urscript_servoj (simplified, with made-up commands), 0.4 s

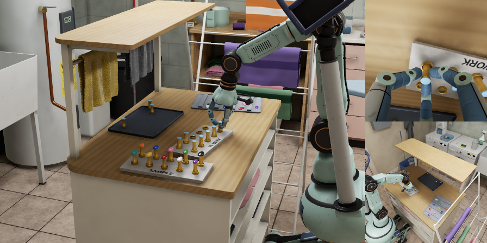R joints 2 -13 122 -3 48 -63, 367 -28 899, 17 -6 -98, 46 89 3, 14, tips 0 -16 146, 14 7 146, -12 7 145. Torso joints 83. Base. Camera -60 1735 1600, 29 -89 -36, -95 -31 0
servoj([0.0429, -0.2244, 2.1326, -0.0605, 0.8292, -1.0969])
rq_move(229)
set_thumb([0.000, -0.016, 0.146])
set_index([0.014, 0.007, 0.146])
set_middle([-0.012, 0.007, 0.145])
set_torso([0.083])
set_base([0.000, 0.000, 0.0000])

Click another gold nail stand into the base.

servoj([0.0296, -0.1712, 1.9943, -0.0514, 0.8824, -1.0909])
rq_move(187)
set_thumb([0.000, -0.027, 0.146])
set_index([0.024, 0.014, 0.146])
set_middle([-0.024, 0.014, 0.146])
